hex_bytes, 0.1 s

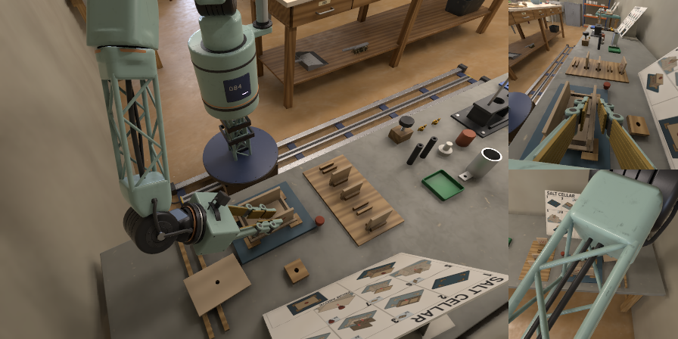R -2 690 352, 69 63 34, 44 0 -90, 24. Camera 1575, -5 79 61, 100 7 0

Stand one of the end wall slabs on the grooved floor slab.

8198007EC800800800DCC
